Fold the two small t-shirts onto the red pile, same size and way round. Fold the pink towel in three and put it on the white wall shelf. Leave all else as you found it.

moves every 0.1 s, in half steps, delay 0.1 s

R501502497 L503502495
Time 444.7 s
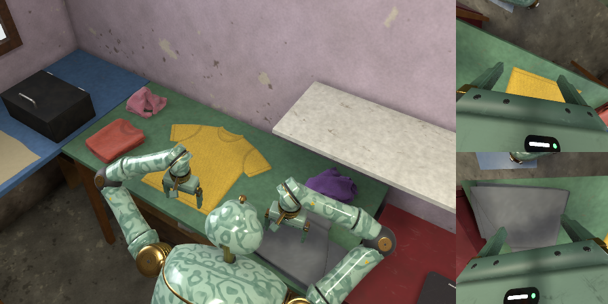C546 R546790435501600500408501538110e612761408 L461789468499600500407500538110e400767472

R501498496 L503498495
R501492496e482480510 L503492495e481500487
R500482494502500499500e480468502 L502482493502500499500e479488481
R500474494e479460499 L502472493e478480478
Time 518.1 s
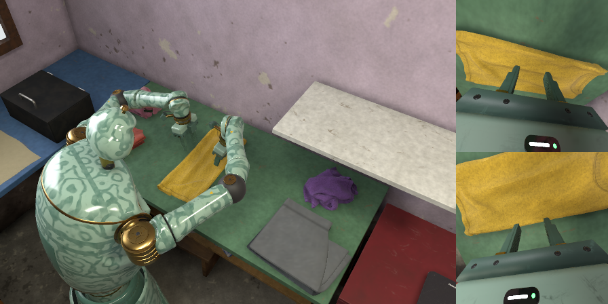C546 R490804532477596514552500586047e502751452 L460804550515598491552500585049e388770582

R497526503 L498528501
R497532503 L498536501
R494534502 L499540503
R495534504 L499540503500498500500
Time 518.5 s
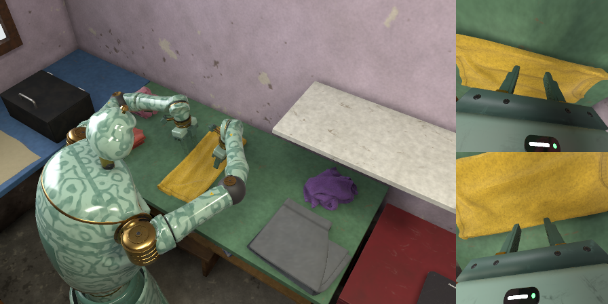C546 R489810533477596514552500586047e502754453 L460810550515598491552500585049e387773582

R495532504503500501500 L499536503
R494528502 L498530501
R496520501 L498522501
R496512501 L498514501
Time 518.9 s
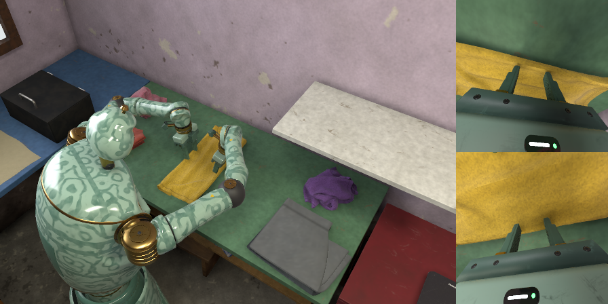C546 R488817534476596515552500586047e502759453 L460818551515598491551500586049e385777581

L500506500
hold
hold
R500500500
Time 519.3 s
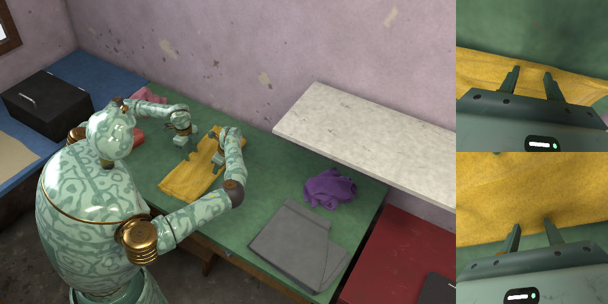C546 R488819534476596515552500586047e502760453 L459820551515598491551500586049e385778581

hold
R499500498
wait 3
R498502501 L500502500
L500504500
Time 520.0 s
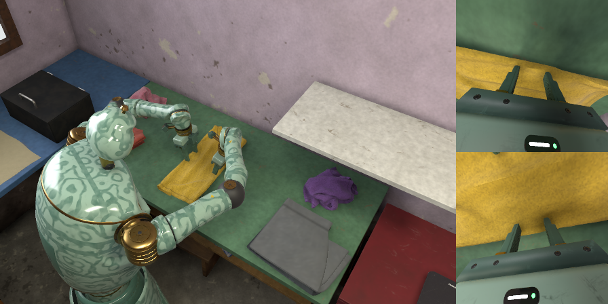C546 R488819534476596515552500586047e502760453 L459820551515598491551500586049e385778581

L499504498
R499502498 L499504498
R497504499
R498504501
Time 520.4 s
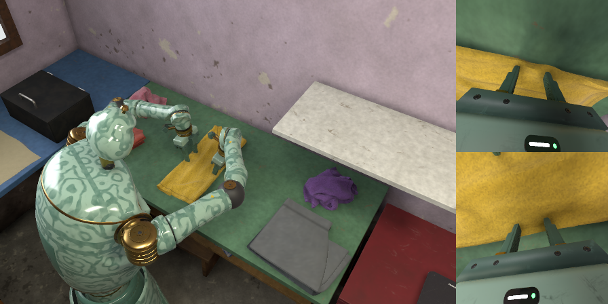C546 R488820534476596515552500585047e502760453 L460821551515598491551500586049e385779581

R498504501 L499502498
R498504501 L499504498
R498504501 L500506500
L500504500
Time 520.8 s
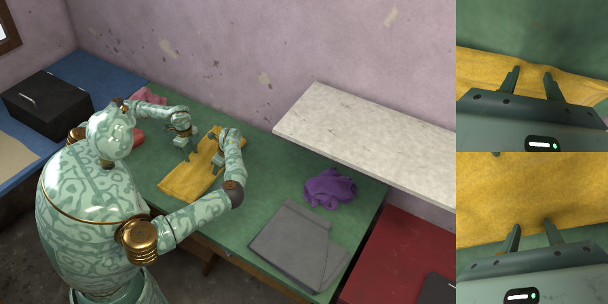C546 R488820534476596515552500586047e501761454 L460822551515598491551500586049e385779581

L499504498
R497504499500500500494 L499504498500500500491
hold
R500504500 L500504500500500500490
L502504499500500500503
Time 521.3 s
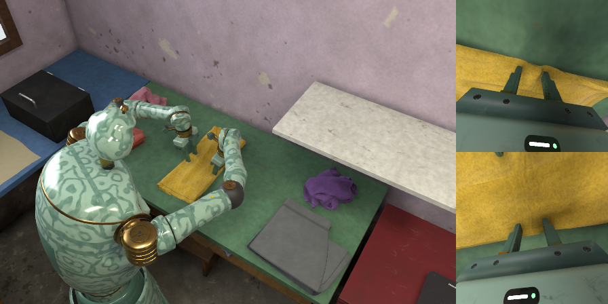C546 R487820534476596515552499586042e501761454 L460822551515598491551500586041e385779581

hold
R500504500 L500504500
R500504500500500500495 L500504500500500500492
hold
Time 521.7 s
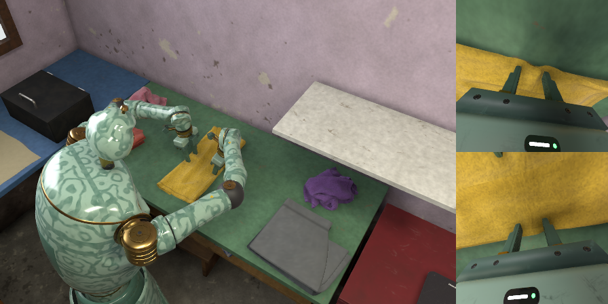C546 R487820534476596515552500586042e501761454 L460822551515598491551500586043e385779581

R500506500
hold
R500504500500500500493 L500504500500500500495
hold
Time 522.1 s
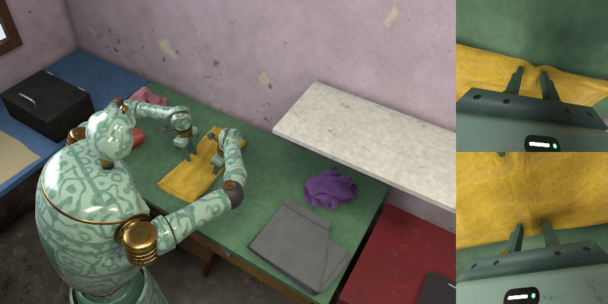C546 R487820534476596515552500586037e501761454 L460822551515598491551500586036e385779581

R500504500500500500495 L500504500500500500494
hold
R500506500500500500493 L500506500500500500494
hold
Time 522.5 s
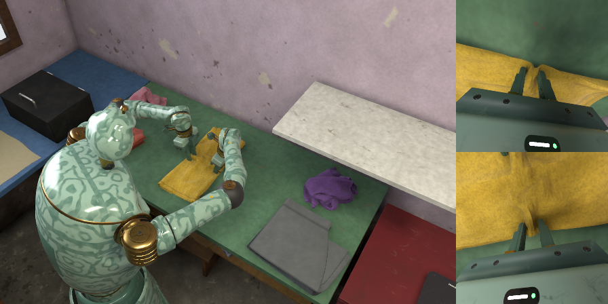C546 R487820534476596515552500586026e501761454 L460822551515598491551500586025e385779581

R500504500500500500494 L500504500500500500493
hold
R500506500500500500493 L500504500498500501493
R500504500500500500493 L500504500500500500493
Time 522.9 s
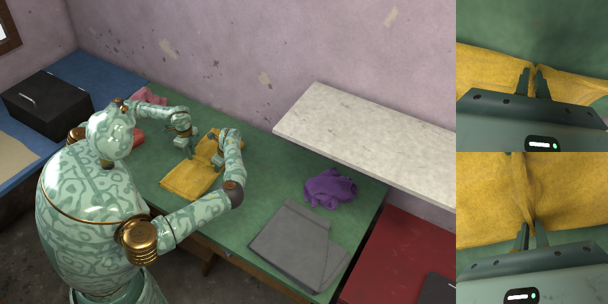C546 R487820534476596515552500586014e501761454 L460822551515598491551500586013e385779581

L500506500
hold
hold
R502506499 L500504500498500501490
hold
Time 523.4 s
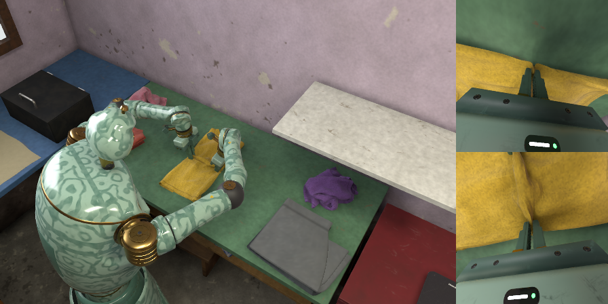C546 R487820534476596515552499586006e501761454 L460822551515598491551500586005e385779581

hold
hold
L500506500
hold
hold
hold
hold
L498504501
hold
L500506500
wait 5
L500504500
hold
L500506500
hold
hold
hold
hold
L500504500
hold
L500506500
hold
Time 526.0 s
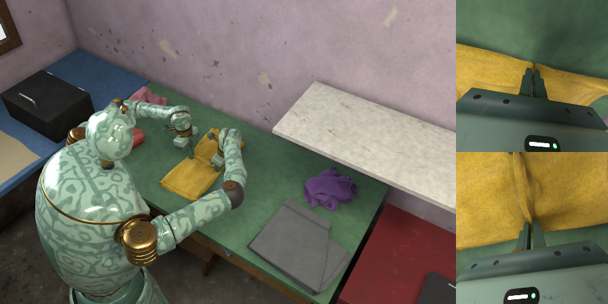C546 R487820534476596515551499586006e501761454 L460822551515598490551501586004e385780581

hold
hold
hold
L500504500
hold
L500506500
hold
hold
hold
hold
L500504500
hold
L500506500
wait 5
L500504500
hold
hold
R500496500 L500496500
R500484500 L500484500
R500468500 L499468498
R500456500 L497456499
R500452500 L497452499
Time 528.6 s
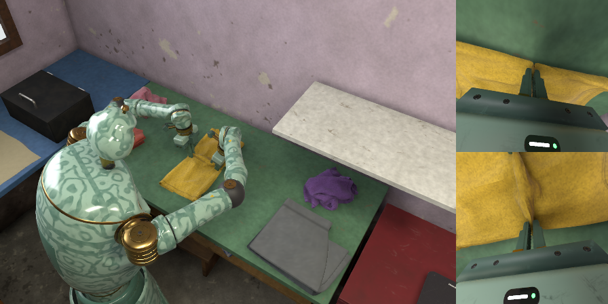C546 R488817534476596515552500586006e502759453 L460819551515598490551501586004e385778581

R498454501 L499454498
R498454501 L500454500
R497454499 L500454500
R499454498 L499454498
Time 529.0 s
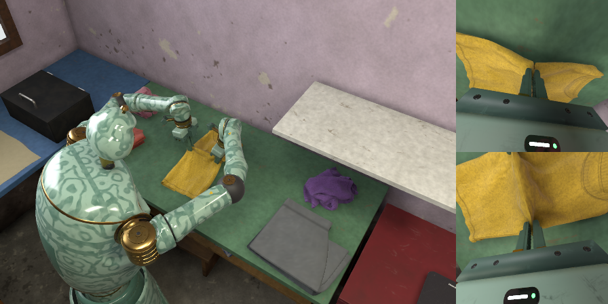C546 R488807535476596515552500586006e501753453 L460808551515598490551501586004e387772582

R500454500 L497454499
R498454501 L497454499
R500454500 L499454498
R499454498 L499454498
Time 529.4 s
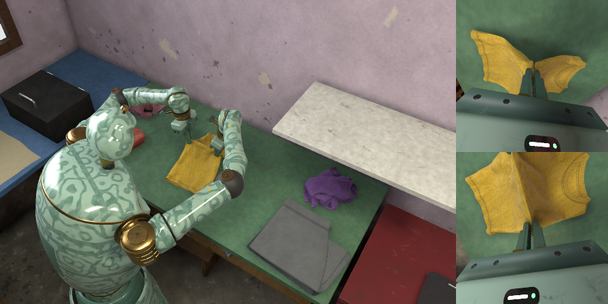C546 R487797535476596515551500586006e500747454 L460798551515598490551501586004e388767582

R499454498 L500454500
R498454501 L498454501
R498456501 L497454499
R500456500 L497456499
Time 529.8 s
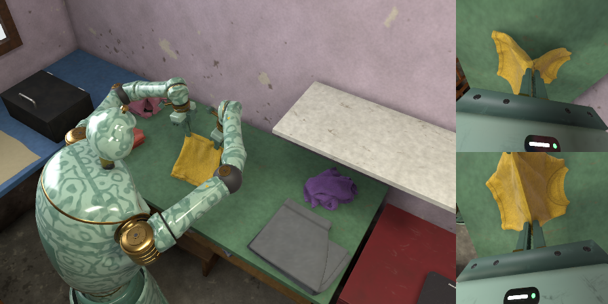C546 R487786535476596515551500586006e499741454 L460788551515598490551501586004e390761582

R500454500 L499454498
R497454499 L499454498
R499454498 L497454499
R500454500 L497454499
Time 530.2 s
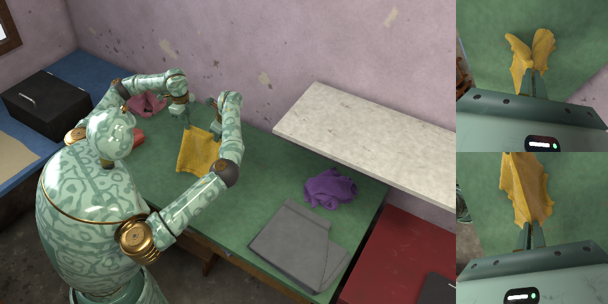C546 R487777535476596515551500586006e496735455 L460778551515598490551501586004e392754582

R500454500 L498454501
R500456500 L498454501
R499456498499502498500 L497454499
R497460499 L499458498
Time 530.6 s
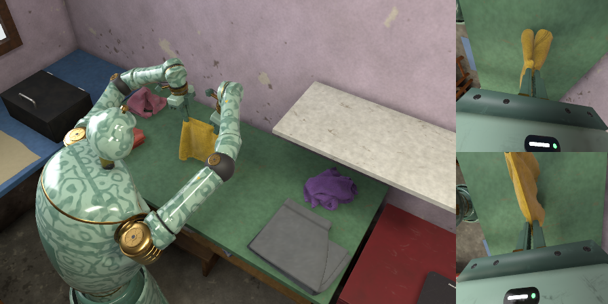C546 R488767535476596515551500586006e493730456 L459768551515598490551501586004e393747581

R497464499 L499464498
R500472500 L497474499
R500482500 L498482501
L500490500
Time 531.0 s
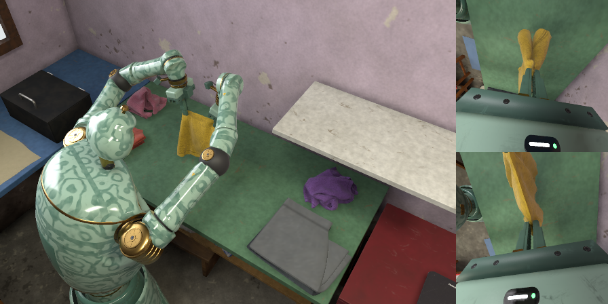C546 R487759535477596515552500585006e489726457 L459760551515598490551501586004e393742580

R499496498 L499496498
hold
hold
hold
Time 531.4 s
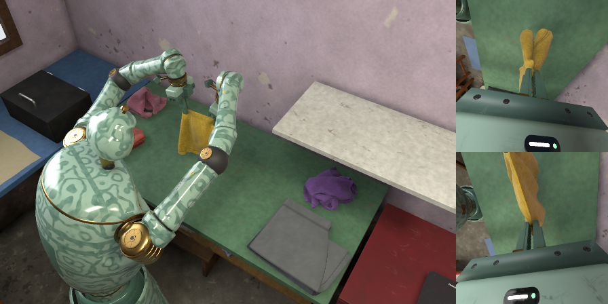C546 R487758535477596515552500585006e488725458 L459759551515598490551501586004e393741580

hold
hold
hold
hold
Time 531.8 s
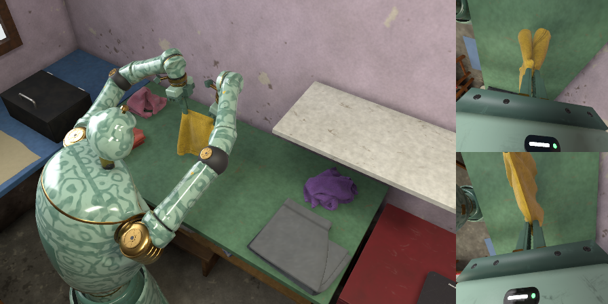C546 R487758535477596515552500585006e488725458 L459759551515598490551501586004e393741580

hold
hold
hold
hold
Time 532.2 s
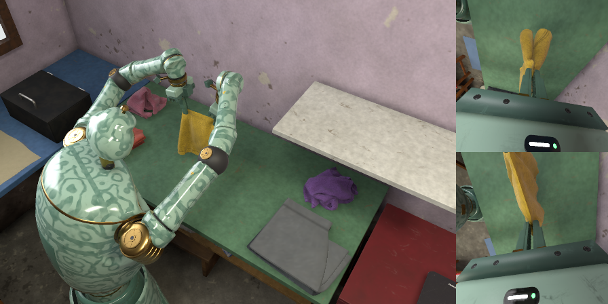C546 R487758535477596515552500585006e488725458 L459759551515598490551501586004e393741580

hold
hold
hold
hold
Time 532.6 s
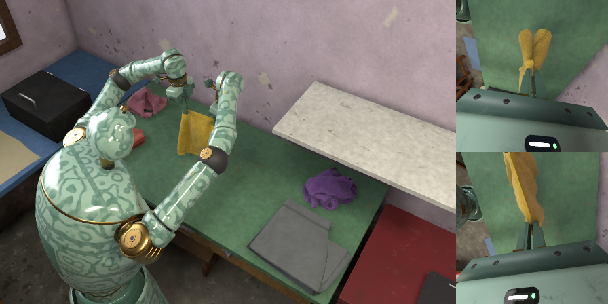C546 R487758535477596515552500585006e488725458 L459759551515598490551501586004e393741580

hold
hold
hold
hold
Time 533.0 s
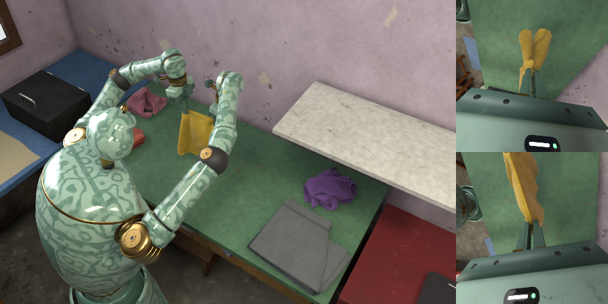C546 R487758535477596515552500585006e488725458 L459759551515598490551501586004e393741580

hold
B499501505
B497505516
B495509532
B492513546
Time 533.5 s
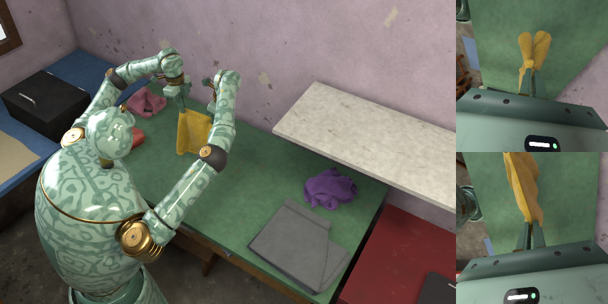C546 R483758539476596514549500587006e487725460 L455759554515599491548501588004e390741580

B490516558
R496498499 B489518564
B488518567
B488518565
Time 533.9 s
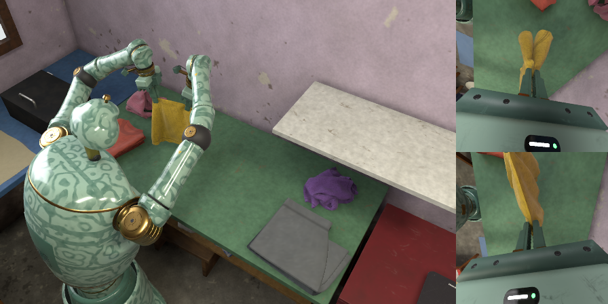C546 R455758559474596509532500595006e475725481 L424759569516598494532501595004e358741583

B490516560
B492514551
B493511539
B496506523
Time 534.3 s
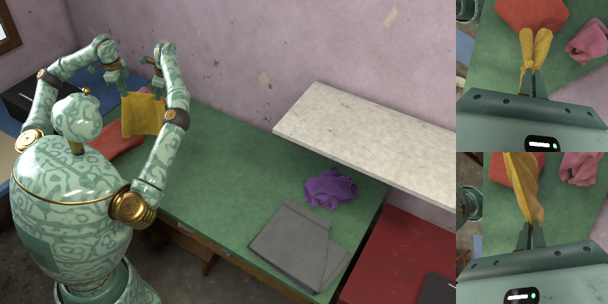C546 R425758574473596505516500599006e457725501 L393759578517598496515501599004e324741580

hold
hold
hold
hold
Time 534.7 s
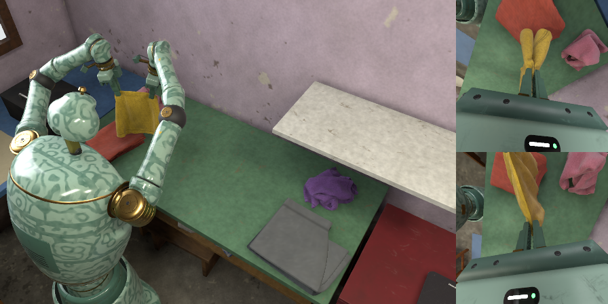C546 R422758575473596504513500599006e453725505 L390759579517598497512501599004e317741578

hold
hold
hold
hold
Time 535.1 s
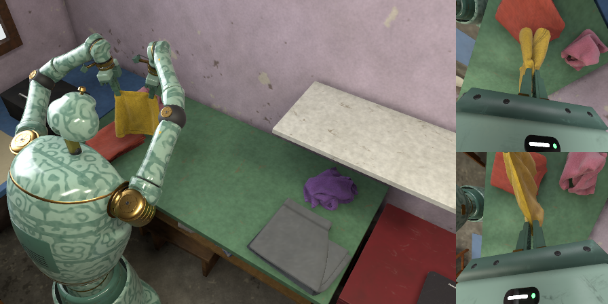C546 R421758575473596504513500599006e453725505 L389759579517598497512501599004e317741578

hold
hold
hold
hold
